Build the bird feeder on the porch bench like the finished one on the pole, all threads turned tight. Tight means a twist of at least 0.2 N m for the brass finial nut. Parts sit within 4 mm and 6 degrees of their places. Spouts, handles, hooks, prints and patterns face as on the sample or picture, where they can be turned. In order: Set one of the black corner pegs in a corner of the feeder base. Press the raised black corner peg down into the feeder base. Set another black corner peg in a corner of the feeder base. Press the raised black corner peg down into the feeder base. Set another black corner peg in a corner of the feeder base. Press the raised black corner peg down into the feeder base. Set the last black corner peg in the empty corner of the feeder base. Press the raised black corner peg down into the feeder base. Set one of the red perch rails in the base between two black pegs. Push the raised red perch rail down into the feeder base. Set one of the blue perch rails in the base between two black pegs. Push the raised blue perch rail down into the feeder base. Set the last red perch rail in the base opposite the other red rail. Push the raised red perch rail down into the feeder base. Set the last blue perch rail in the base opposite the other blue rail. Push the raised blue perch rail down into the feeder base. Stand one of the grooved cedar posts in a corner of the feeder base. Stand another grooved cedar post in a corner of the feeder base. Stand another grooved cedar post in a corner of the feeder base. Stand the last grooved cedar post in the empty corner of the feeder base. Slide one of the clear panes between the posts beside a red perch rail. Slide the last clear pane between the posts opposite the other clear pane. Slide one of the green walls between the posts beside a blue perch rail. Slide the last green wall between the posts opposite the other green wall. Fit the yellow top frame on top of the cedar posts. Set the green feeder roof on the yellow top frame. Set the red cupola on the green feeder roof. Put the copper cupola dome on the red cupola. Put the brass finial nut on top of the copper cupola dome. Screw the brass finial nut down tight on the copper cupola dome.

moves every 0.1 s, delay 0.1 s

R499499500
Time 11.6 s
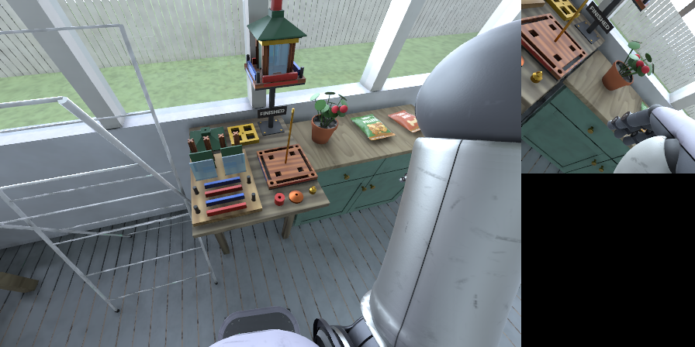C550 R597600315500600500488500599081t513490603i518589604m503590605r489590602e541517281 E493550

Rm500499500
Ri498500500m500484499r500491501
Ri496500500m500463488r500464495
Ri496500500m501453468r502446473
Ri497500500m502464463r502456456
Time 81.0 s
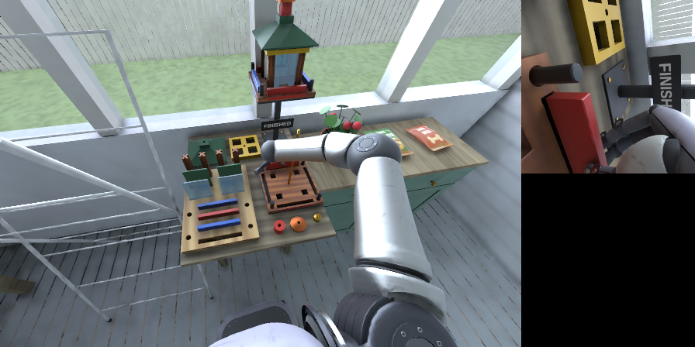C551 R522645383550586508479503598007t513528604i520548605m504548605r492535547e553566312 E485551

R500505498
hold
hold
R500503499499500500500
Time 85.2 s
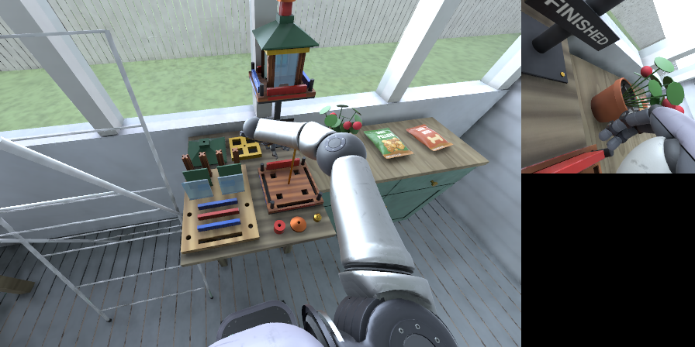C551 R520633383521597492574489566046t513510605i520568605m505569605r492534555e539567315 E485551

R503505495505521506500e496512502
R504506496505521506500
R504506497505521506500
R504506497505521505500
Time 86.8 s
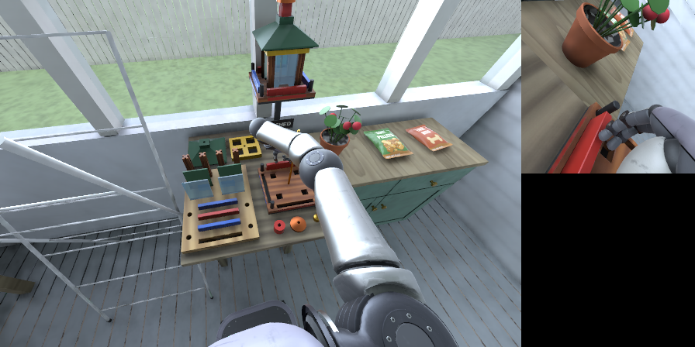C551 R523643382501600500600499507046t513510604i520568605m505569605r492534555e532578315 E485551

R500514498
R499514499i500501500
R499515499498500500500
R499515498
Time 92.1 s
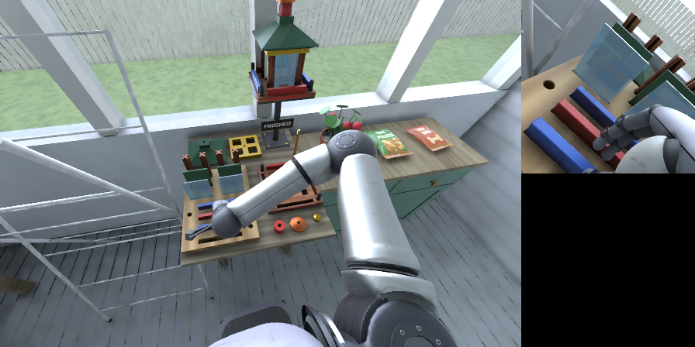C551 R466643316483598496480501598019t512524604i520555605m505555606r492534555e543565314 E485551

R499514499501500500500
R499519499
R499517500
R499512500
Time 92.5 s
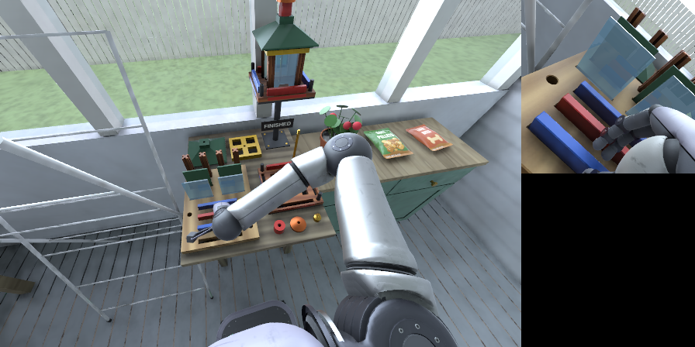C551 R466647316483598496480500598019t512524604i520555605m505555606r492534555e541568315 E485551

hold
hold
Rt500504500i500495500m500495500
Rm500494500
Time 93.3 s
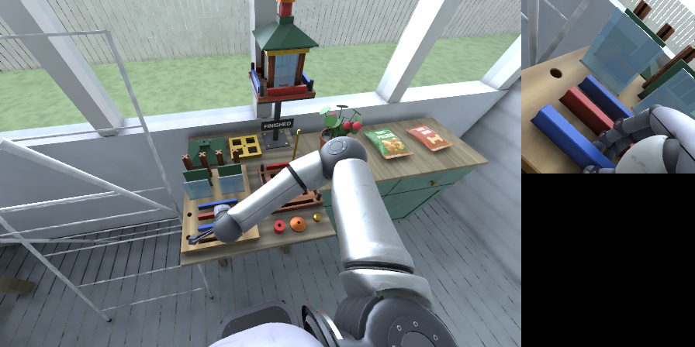C551 R465650316483598496480500598010t513527605i520549606m505549606r492534555e541570315 E485551

Rt501510497i499496498m500495497r500500499
Rt502518494i498494497m499493497r500500497
R500498499t502518494i498492497m499492497
R500492499
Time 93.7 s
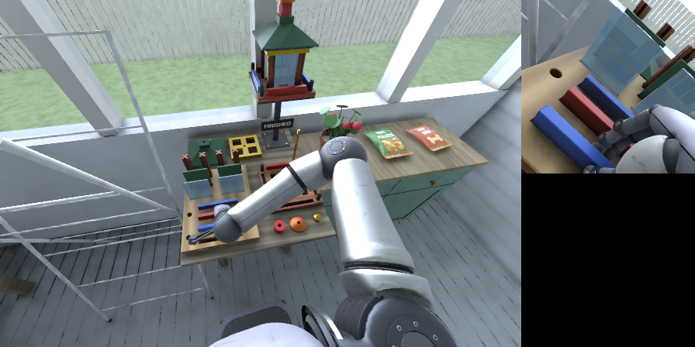C551 R465650316483598496480500598008t513528604i520548606m505548605r492534554e541570315 E485551

R499484499m500491496r500500498
R499471500500502500500r500500498
R500460501500504500500r500500498
R501451505501510500500
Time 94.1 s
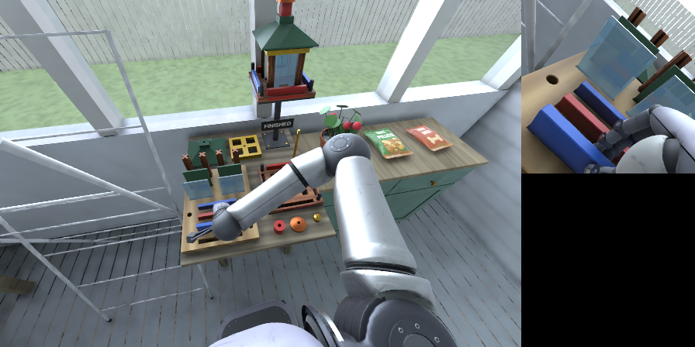C551 R465645316483598496481500598007t512528604i519548606m506548605r492534551e541567315 E485551

R502448508501515500500r500500498e504474495
R503450513501519500500e502477495
R504453516500521500500e502480495
R506456521500522500500m499492496r500501498
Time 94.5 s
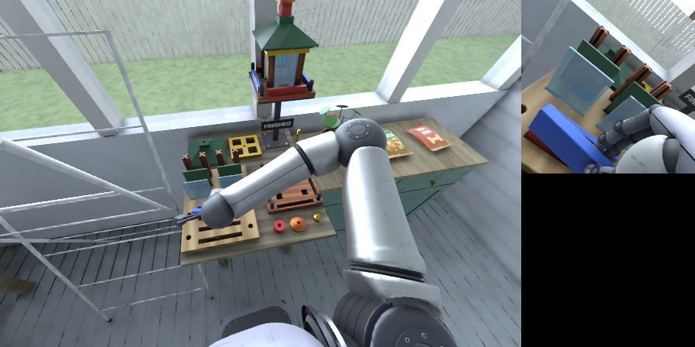C551 R466627319482598500497499600007t513528604i519548606m506548605r492534549e543557313 E485551

R507459525501522499500
R508462530501522499500
R509466532501522499500
R511470535501522500500r500501500
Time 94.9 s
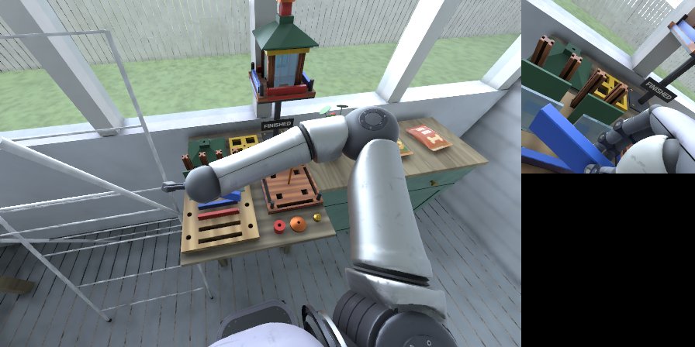C551 R469612328484599505524499597007t513528604i519548606m506548605r492535547e543550311 E485551

R513474537501522500500e498495498
R517479539501522500500e499499500
R520486539501522500500
R525498536501522500500
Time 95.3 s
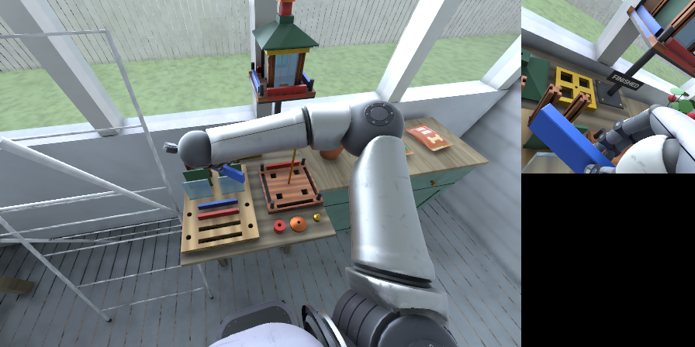C551 R474603342486598510549498587007t513528604i519548606m506548605r492536547e543547310 E485551

R529510530501522499500
R531522522501522499500
R531530514501522500500e505517505
R530535508501522500500e504521506
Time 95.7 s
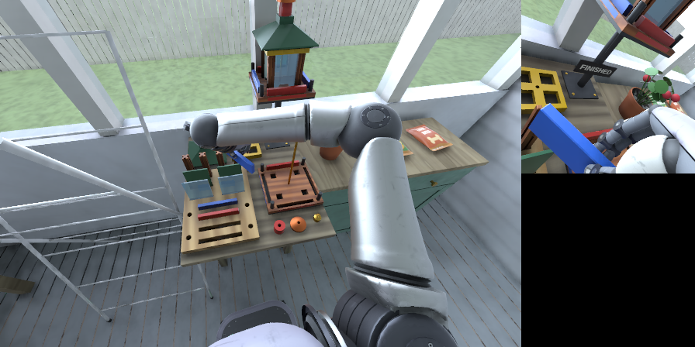C551 R484605354489598514571498570007t513528604i519548606m506548605r492536547e543550311 E485551

R529538504501522500500
R527539501501522499500
R525540499501522499500
R524542498501522499500e499524505
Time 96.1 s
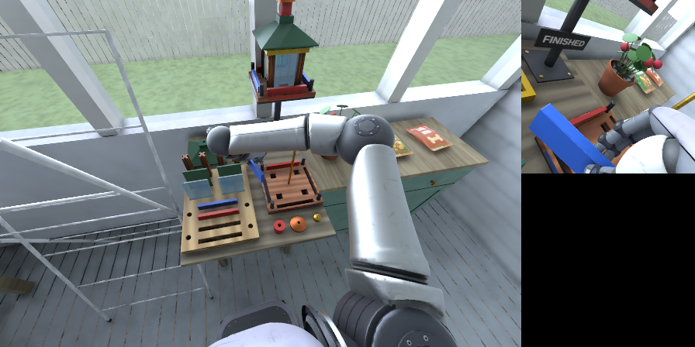C551 R494618356494598517587497548007t513528604i519548606m506548605r492536547e545556313 E485551

R523543498501520500500e501525504
R520542498501516500500e502525503
R515538497501511500500
R509531497
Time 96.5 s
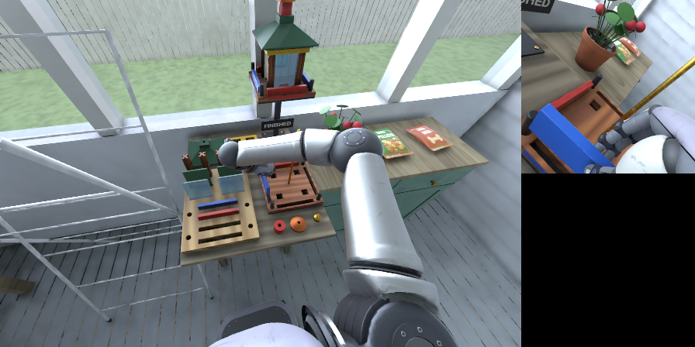C551 R503634356498598519597497525007t513528604i519548606m506548605r492536547e545565314 E485551

R504522498500503500500
R501512499
R500504499500500500500
hold
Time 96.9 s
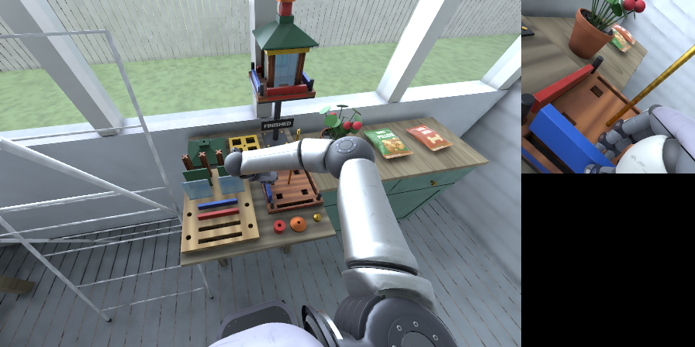C551 R506643356500598519598496520007t513528604i519548606m506548605r492536547e544570314 E485551

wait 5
R499498499
hold
hold
hold
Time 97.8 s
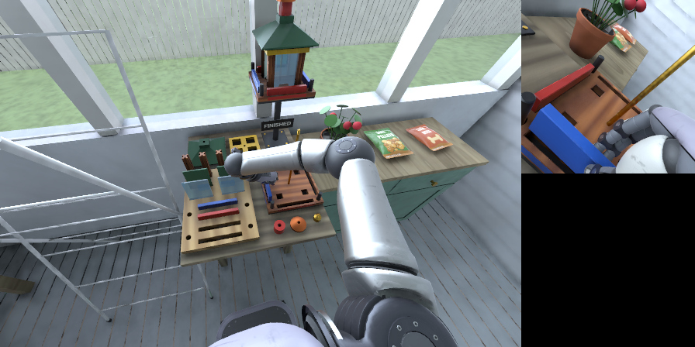C551 R505643356500598519598496520007t513528604i519548606m506548605r492536547e544569314 E485551

R499500499
R499501499498500501500
R499503498496499501500
R500505498
R500505499
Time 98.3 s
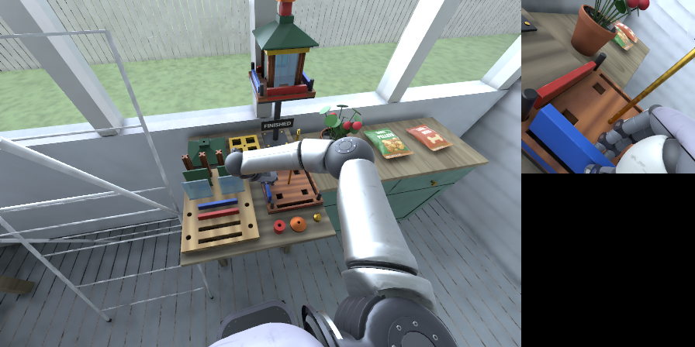C551 R505644355499599516598498521007t513528604i519548606m506548605r492536547e544570315 E485551

R500505499499500500500
R499505499t501517494i499492497
hold
hold
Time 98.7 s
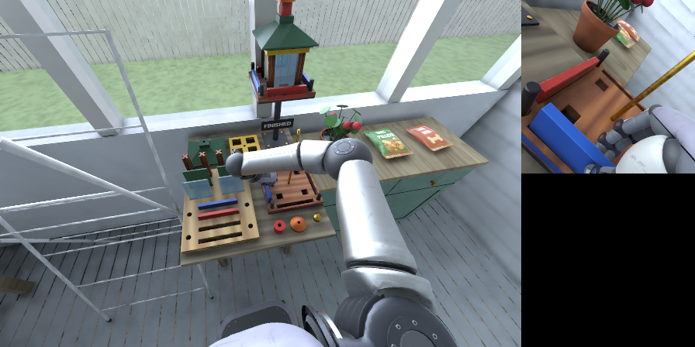C551 R505646355498599515598498521007t513528604i520548605m506548605r492536547e544571315 E485551

hold
R499500499
R499499499t500513496i499494498m499495498
Rt500504499i500498499m500498499
Rt500499500i500501500m500501500
Rt500498500i500502500m500502500
Rt500497500i500503500m500503500
Rt500496500i500504500m500504500
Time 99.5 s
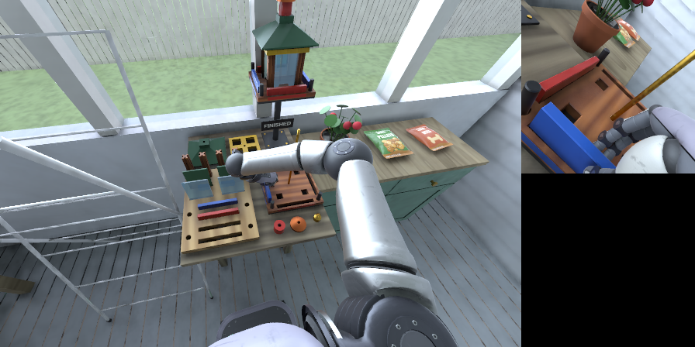C551 R505646355498599515598498521011t512526604i520550606m505550606r492536547e543571315 E485551

Rt500495500i500507500m500507500r500499504
Rt500497500r500498505
Ri500503500r500498505
Rm500501500r500499504
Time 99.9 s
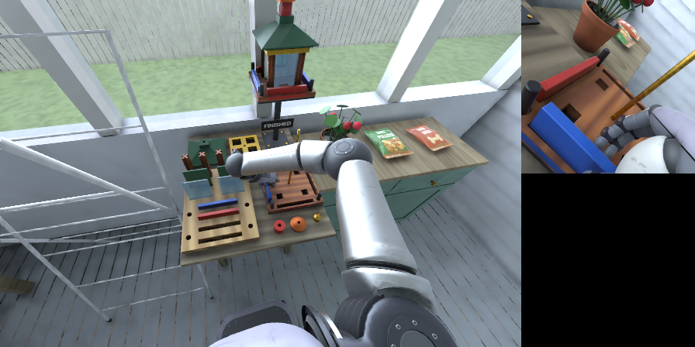C551 R505646355498599515598498521022t512522604i520556606m505556605r492534551e543571315 E485551

R499498499t500497500i500503500m500503500r500500503
R499492499t500489500i500512500m500511500
R499486499500499500500t500489500m500511500
R500479499500495499500r500500501e509489498
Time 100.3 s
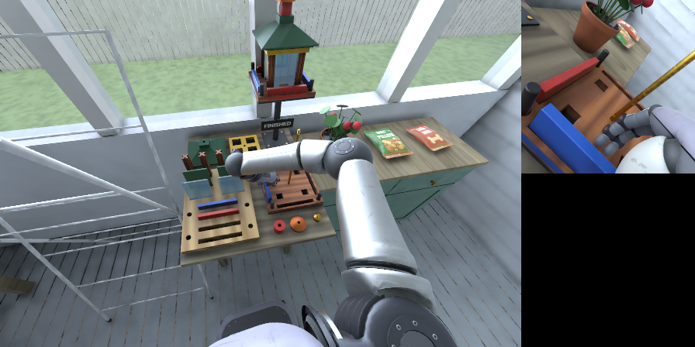C551 R505644355498599515598498521034t512516605i520563606m506563606r492534555e543570315 E485551

R500475498499489499500e511488498
R500476498499484498500
R500479498499481498500
R500482497499479498500
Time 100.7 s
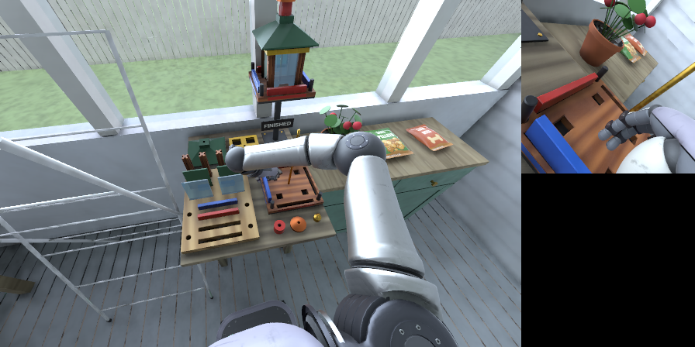C551 R505637355498599514594497535045t512511604i520568606m506568606r492534555e547566314 E485551

R500482497498478498500
R500483496498478498500
R500483496498478498500e520490493
R501485494499478498500
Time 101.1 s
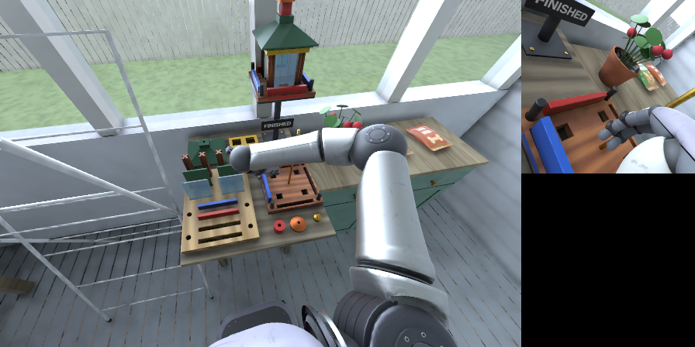C551 R505631354497599511581496558045t512511604i520569606m506568606r492534555e553560312 E485551

R501486491499478498500
R503491488498478498500
R504496488498479498500
R504502493498479498500
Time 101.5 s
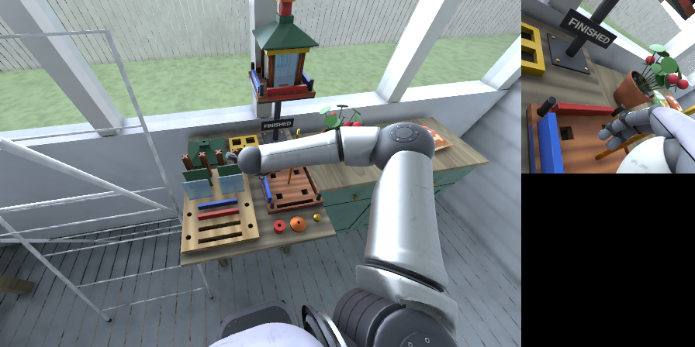C551 R506627351497600508562496578045t512511604i520569606m506568606r492534555e560557309 E485551

R502507500498478498500
R499509507499478498500
R496509511499478498500e510506497
R495509511499478498500e508508498
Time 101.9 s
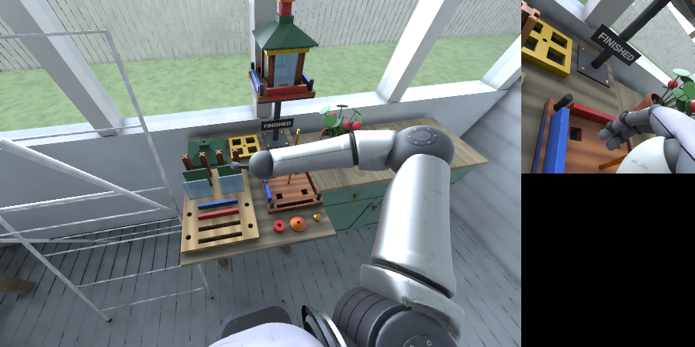C551 R507629352497600505539496592045t512511604i520569606m506568606r492534555e566557307 E485551

R496511510498478498500
R497512507498479498500
R497514505498479498500
R498514503499482499500
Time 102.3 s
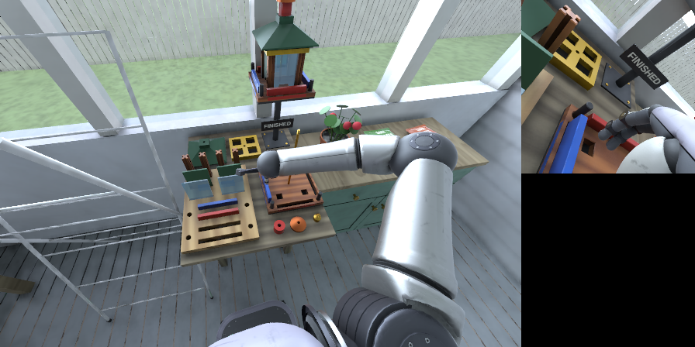C551 R506633355499600502513498599045t512511604i520569606m506568606r492534555e569559306 E485551

R498514502499485499500
R499513501500489499500
R499513500500493499500
R499512499
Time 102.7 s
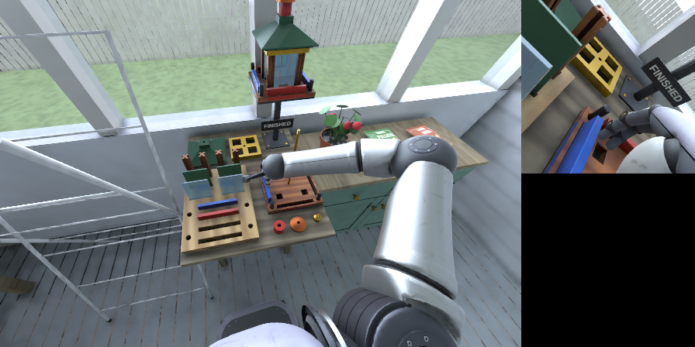C551 R505639356500600501494499600045t512511604i520569606m506568606r492534555e570561305 E485551

R499510499
R500509499499500500500
R500509499
R500510498
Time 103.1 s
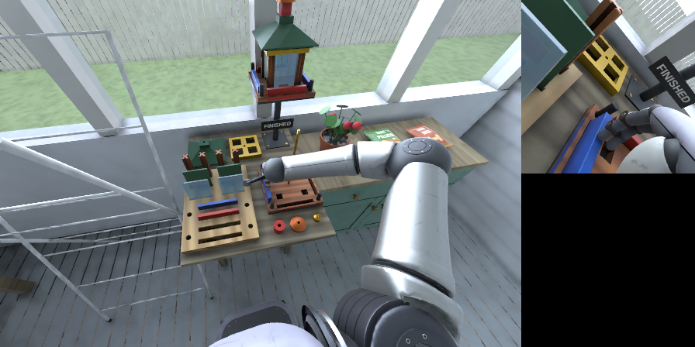C551 R505642356500600501493499600045t512511604i520568606m506568606r492534555e569563306 E485551

R500512499
R501514499t500499500i499500500
R501515498
R502515498
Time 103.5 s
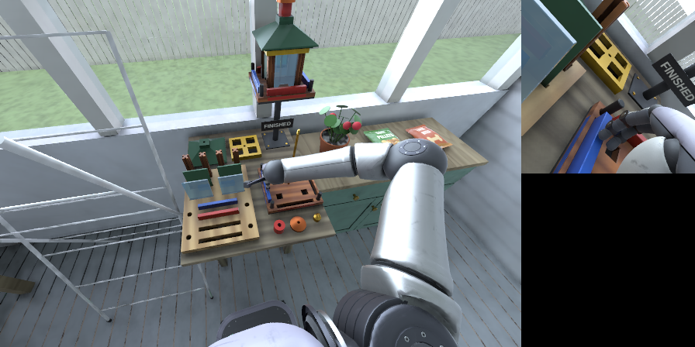C551 R505645356500600501493499600045t512511604i520569605m506568606r492534555e569564307 E485551

R502515498498500499500
R502515498t501498501i500499500
hold
R502515498
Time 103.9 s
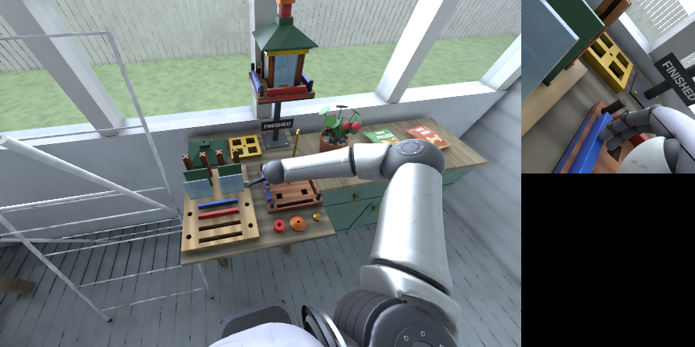C551 R505645357499600500492500600045t512511604i520570605m506568606r492534555e568565308 E485551

Rt502497501
hold
Ri500498500
R501511498
R500508498500500499500t502496501
R500503498
R499499498500500500500t502496500
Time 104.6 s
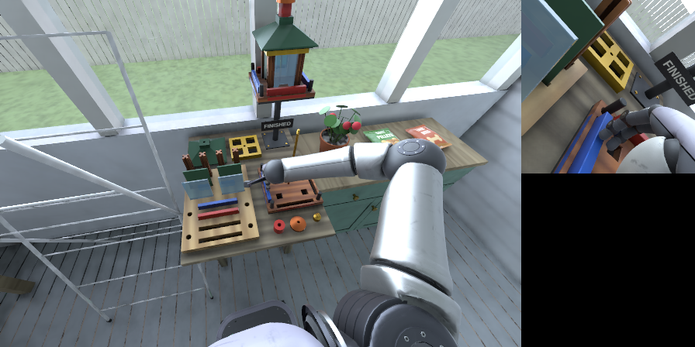C551 R505645357500600500492500600045t512511605i520569605m506568606r492534555e568564308 E485551

R498493497
R496486494t501496500
R489480483501500500500t499501500e504493497
R481480469501499500500i500501500
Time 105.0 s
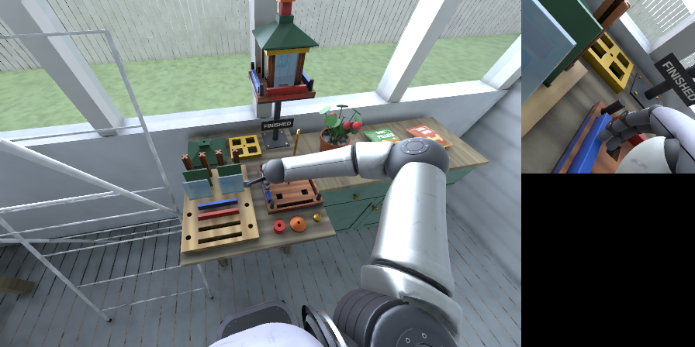C551 R505643355500600499492501600048t514508605i520568605m506568606r492534555e569563306 E485551

R471485457501498500500t499503500
R462490452500496500500
R454497453500495499500
R448501458500495499500t500503500i500496500m500495500
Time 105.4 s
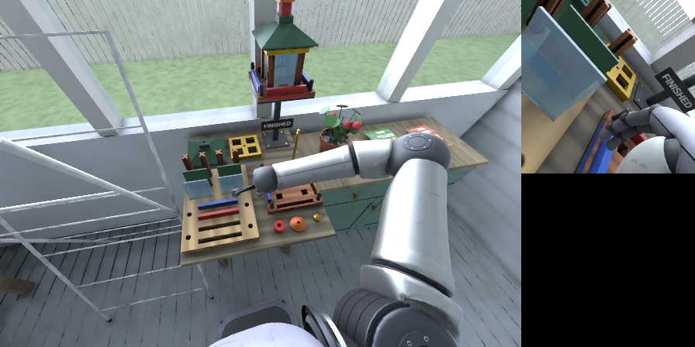C551 R496637342499600500490500599046t513510605i520568605m506568606r492534555e566560307 E485551

R442504467500495500500t500511500i500488500m500488500e447505517
R440504475500495500500t500511500i500488500m500488500e444508514
R444506482499496500500t500511500i500495500m500494500e448510510
R452507486500497500500t500505499i500496500m500496499
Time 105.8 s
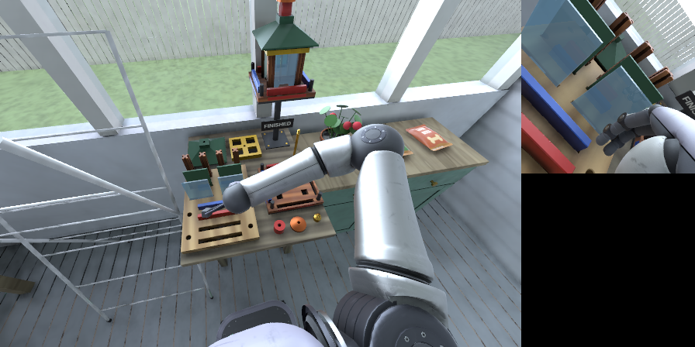C551 R477638330500600500484500599029t513517605i520559605m506559606r492534555e549561313 E485551

R467509491500498500500i500498500m500497499
R481510495t500506498i500495499m500495498r500500499
R492507498t500502500i500499500m500499500r499500500
Rt500508498i500497499m500497499r500500499
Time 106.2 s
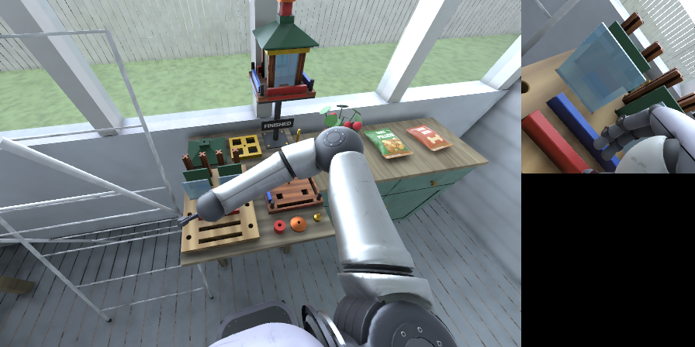C551 R464641326501600500481500598018t513524604i520555605m505554605r492534555e536564314 E485551

Rt499497501i500501501m500502501r500500501
Rt499497501
hold
hold
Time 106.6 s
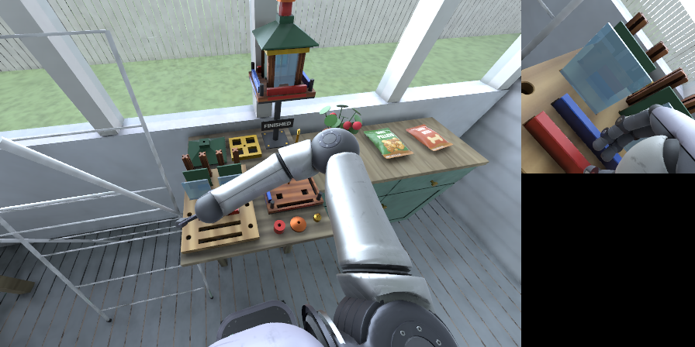C551 R463642326500600500481500598017t513525604i520555606m506554605r492534555e535564315 E485551

hold
R500500500
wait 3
R500507500
R500514500
R500519499
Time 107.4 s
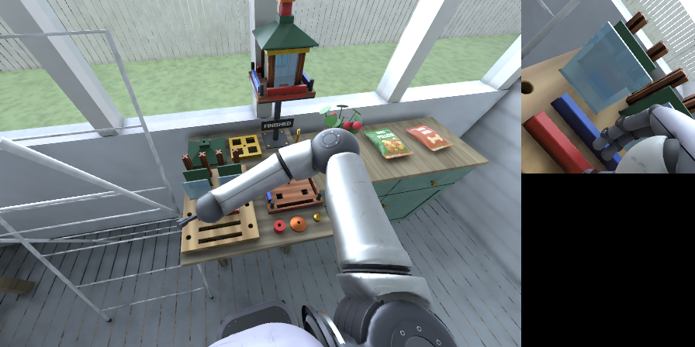C551 R463643326500600500481500598019t512523605i520555606m506555605r492534556e535565315 E485551

R500518499
R500512499
hold
R499501499
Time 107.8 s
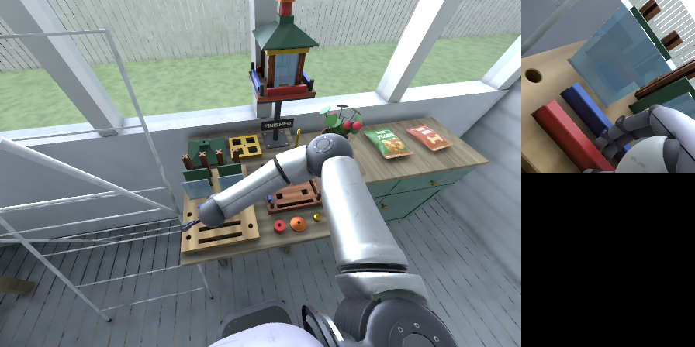C551 R463649326500600500481500598019t512523605i520555606m506555605r492534556e533568315 E485551

Rt500505500i500494500m500496500
Rt500506500i500493500m500495500
Rt500506500i500493499m500495500
Rt500506500i500493499m500495500
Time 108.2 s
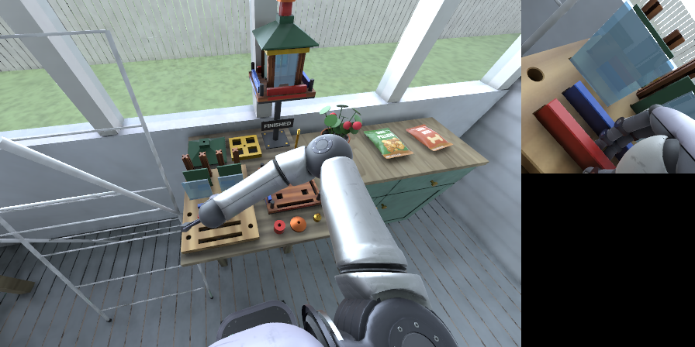C551 R463650326500600500481500598012t512527605i520551606m506552605r492534556e533568315 E485551

Rt500501499i500498499m500495500
Rt501505498i499497499m500499499
Rt501512496i499495498m499497498r500500498
Rt502519493i498492497m499495496
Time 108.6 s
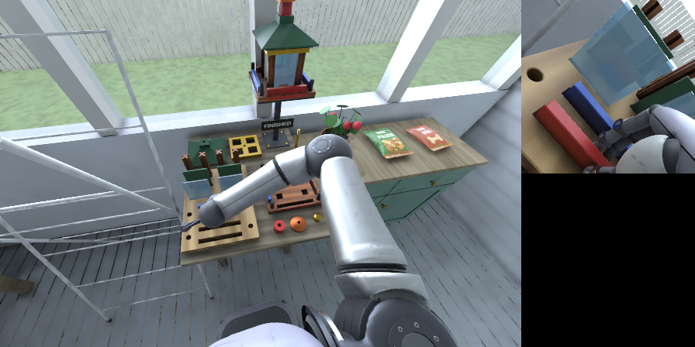C551 R463649326500600500481500598009t512527605i520549606m506549606r492534556e533568315 E485551

R500498499t502519493i498491496m499493496r500500497
R500493499
R500485500r500500498
R503474501r500500498e511486499
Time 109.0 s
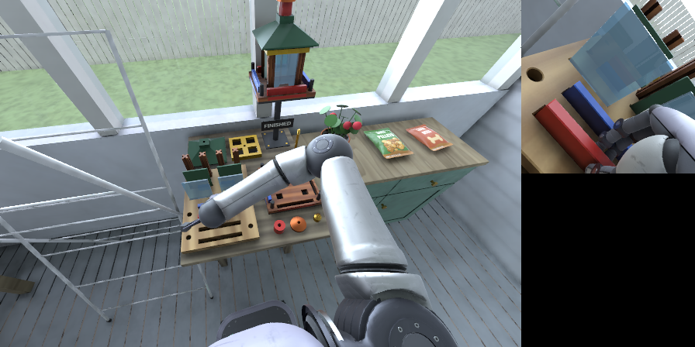C551 R463649326500600500481500598007t512529604i520549605m505549605r492534553e533568315 E485551

R509465503r500500498e520481498
R525463508
R539465513r500500498
R552472515501500501500
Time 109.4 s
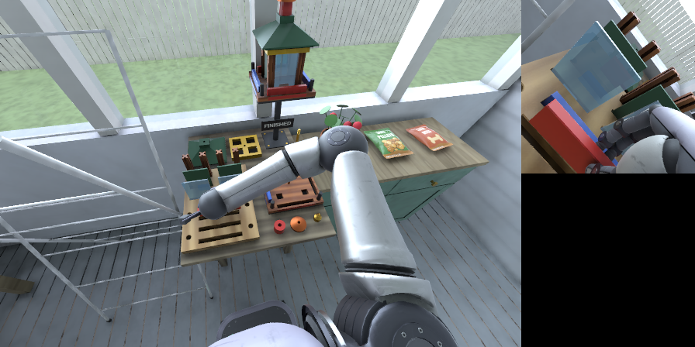C551 R467638328500600500481500598007t512529604i520549605m505549605r492534551e540562314 E485551

R557477515
R560480514t502517494r500501498e568493476
R560481513e567499471
R561482512500499500500
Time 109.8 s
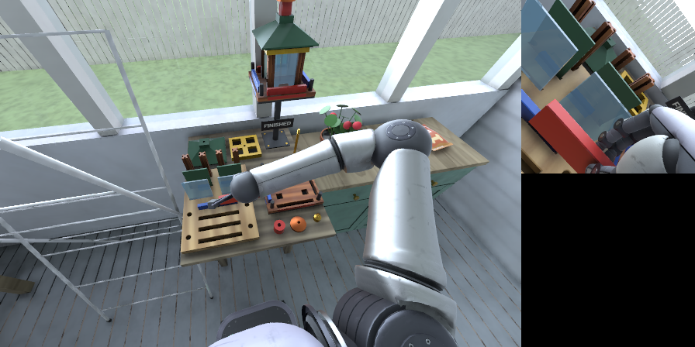C551 R486629334499600501481499598007t512529604i520549605m505549605r492534549e561556308 E485551

R561483511501499500500
R562484510r500501499
R561485509501500500500
R558487507
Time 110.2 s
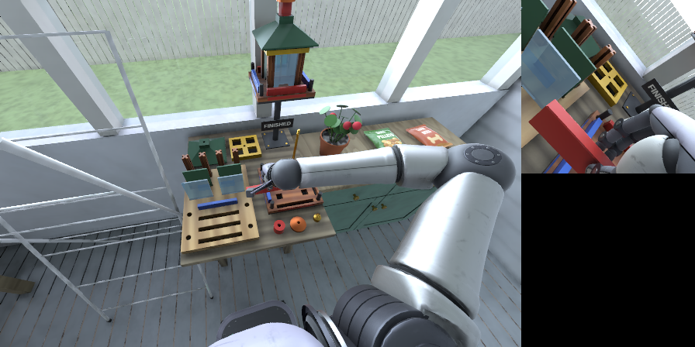C551 R508623338498600502480498598007t512529604i520549605m505549605r492535548e584558294 E485551

R553492504
R542501501500500500500
R530513497
R516529496501500500500
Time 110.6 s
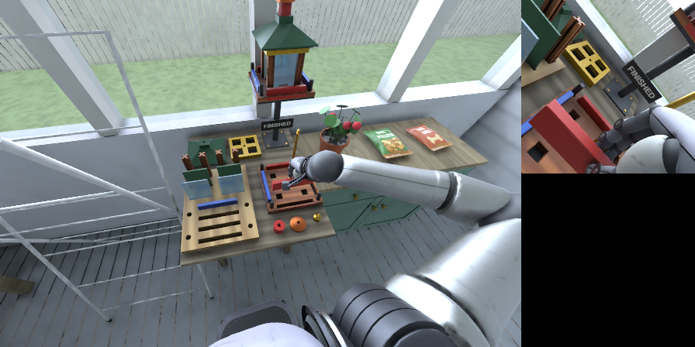C551 R528621340498600502480498598007t512529604i520549605m505549605r492536547e598568278 E485551

R506542495
R500546496
R498543497
R498534498
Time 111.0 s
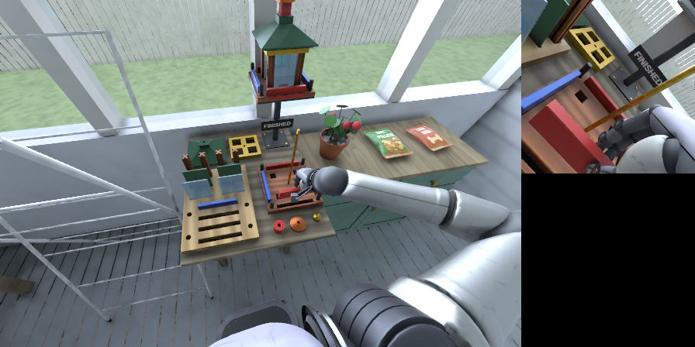C551 R532633339498600503480497598007t512529604i520549605m505549605r492536547e600572275 E485551

R499524499
R499513499
hold
hold
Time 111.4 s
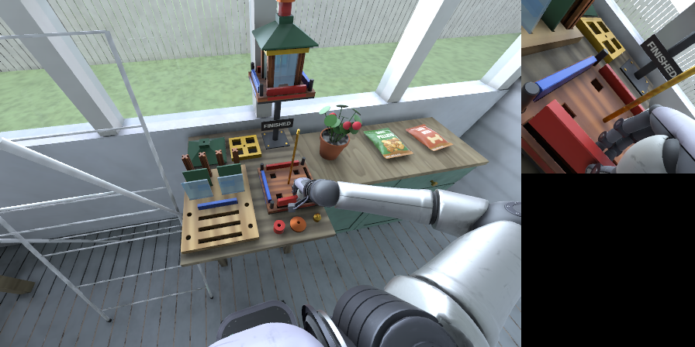C551 R532643338498600503480497598007t512529604i520549605m505549605r492536547e598571278 E485551

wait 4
R498499500
hold
hold
hold
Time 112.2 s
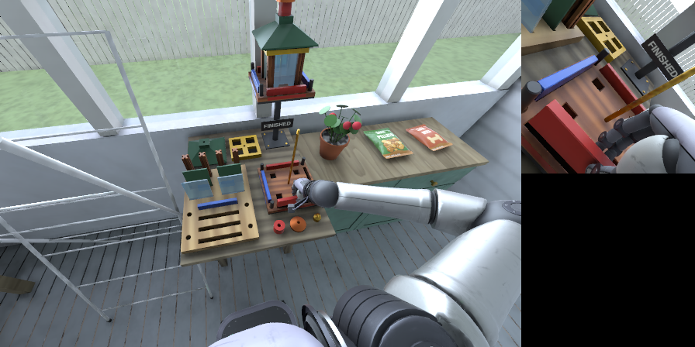C551 R531644338498600503480497598007t512529604i520549605m505549605r492536547e598571279 E485551

hold
R500501499500501500500
R500502499499503500500
R499504499
R499505499
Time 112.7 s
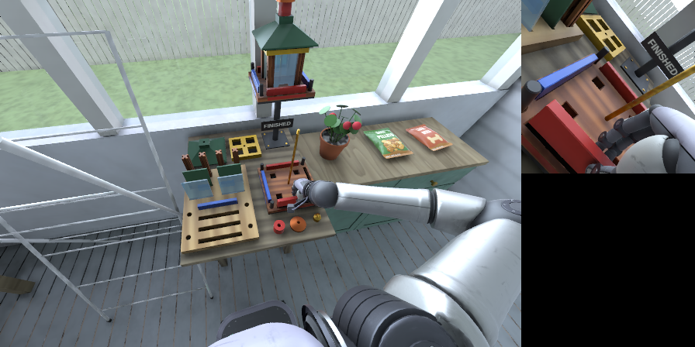C551 R532644338498600502482497598007t512529604i520549605m505549605r492536547e598571279 E485551

R499506499
R500505499500500499500
R500503499
hold
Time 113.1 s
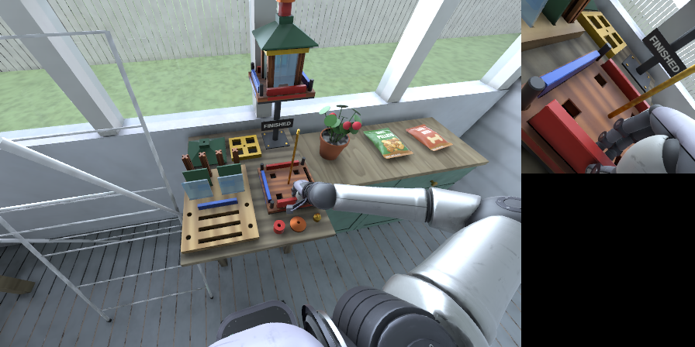C551 R532646338498600502482497598007t512529604i520548605m505549604r492536547e597571281 E485551

hold
R499501500
R499500500500500500500t501513496i499493498m500495498
R499499500t500504499i500498500m500498500
Rt500499500i500501500m500501500
Rt500498500i500502500m500502500
Rt500497500i500503500m500503500
